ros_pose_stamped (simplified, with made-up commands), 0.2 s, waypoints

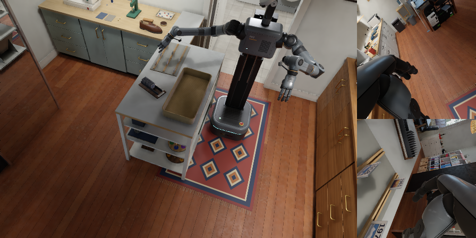R 98 -823 123, 1 -58 -82, 99 -12 11, 35, tips 16 11 124, 27 81 125, 6 43 74, -13 40 66. L 570 208 380, 0 0 -100, -100 0 0, 96, tips 17 13 122, 29 -106 123, 6 -107 125, -18 -107 121. Base. Camera 1910 -186 1583, -59 -13 -79, -29 96 6
right_pose: {position: {x: 0.0980, y: -0.8235, z: 0.1231}, orientation: {x: 0.725, y: 0.618, z: -0.191, w: 0.236}}
right_gripper: {position: 0.0348}
right_thumb: {thumb_x: 0.0165, thumb_y: 0.0110, thumb_z: 0.1235}
right_index: {index_x: 0.0267, index_y: 0.0811, index_z: 0.1248}
right_middle: {middle_x: 0.0056, middle_y: 0.0435, middle_z: 0.0743}
right_ring: {ring_x: -0.0131, ring_y: 0.0403, ring_z: 0.0664}
left_pose: {position: {x: 0.5697, y: 0.2075, z: 0.3802}, orientation: {x: 0.707, y: -0.707, z: 0.000, w: 0.001}}
left_gripper: {position: 0.0960}
left_thumb: {thumb_x: 0.0169, thumb_y: 0.0127, thumb_z: 0.1220}
left_index: {index_x: 0.0291, index_y: -0.1060, index_z: 0.1235}
left_middle: {middle_x: 0.0056, middle_y: -0.1069, middle_z: 0.1246}
left_ring: {ring_x: -0.0180, ring_y: -0.1070, ring_z: 0.1210}
base: {forward: 0.0000, left: 0.0000, turn_left: 0.000}

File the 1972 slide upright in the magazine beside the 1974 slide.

right_pose: {position: {x: 0.0684, y: -0.8277, z: 0.0950}, orientation: {x: 0.725, y: 0.619, z: -0.190, w: 0.235}}
right_thumb: {thumb_x: 0.0164, thumb_y: 0.0111, thumb_z: 0.1235}
right_index: {index_x: 0.0264, index_y: 0.0812, index_z: 0.1248}
right_middle: {middle_x: 0.0056, middle_y: 0.0435, middle_z: 0.0745}
right_ring: {ring_x: -0.0131, ring_y: 0.0403, ring_z: 0.0665}
left_pose: {position: {x: 0.5701, y: 0.2074, z: 0.3799}, orientation: {x: 0.707, y: -0.707, z: -0.001, w: 0.001}}
